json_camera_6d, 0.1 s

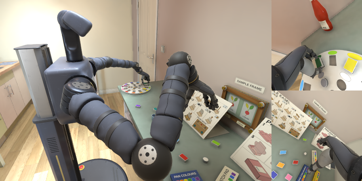R 247 68 608, 2 91 41, 97 -11 21, 96, tips 15 -12 123, 21 106 124, 4 106 125, -13 107 122, -28 104 102. L 102 -75 1541, 2 92 40, -94 15 -31, 21, tips 15 -22 124, 16 -71 125, 6 -45 62, -10 -43 56, -22 -42 51. Base. Camera 604, -2 -91 -41
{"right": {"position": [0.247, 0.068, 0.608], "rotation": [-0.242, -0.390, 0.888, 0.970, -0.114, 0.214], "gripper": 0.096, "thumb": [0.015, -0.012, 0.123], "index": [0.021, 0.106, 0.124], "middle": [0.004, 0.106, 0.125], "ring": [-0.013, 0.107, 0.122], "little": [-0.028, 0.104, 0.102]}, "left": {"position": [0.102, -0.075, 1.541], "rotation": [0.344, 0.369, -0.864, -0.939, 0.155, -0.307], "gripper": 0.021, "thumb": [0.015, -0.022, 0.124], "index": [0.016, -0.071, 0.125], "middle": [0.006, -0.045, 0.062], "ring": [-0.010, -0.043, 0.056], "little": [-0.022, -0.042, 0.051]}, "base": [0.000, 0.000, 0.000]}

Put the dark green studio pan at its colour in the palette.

{"right": {"position": [0.247, 0.068, 0.608], "rotation": [-0.242, -0.390, 0.888, 0.970, -0.114, 0.214], "gripper": 0.096, "thumb": [0.015, -0.012, 0.123], "index": [0.021, 0.106, 0.124], "middle": [0.004, 0.106, 0.125], "ring": [-0.013, 0.107, 0.122], "little": [-0.028, 0.104, 0.102]}, "left": {"position": [0.102, -0.075, 1.543], "rotation": [0.348, 0.375, -0.860, -0.937, 0.160, -0.309], "gripper": 0.005, "thumb": [0.017, -0.036, 0.121], "index": [0.017, -0.057, 0.122], "middle": [0.006, -0.045, 0.063], "ring": [-0.010, -0.043, 0.056], "little": [-0.021, -0.041, 0.052]}, "base": [0.000, 0.000, 0.000]}
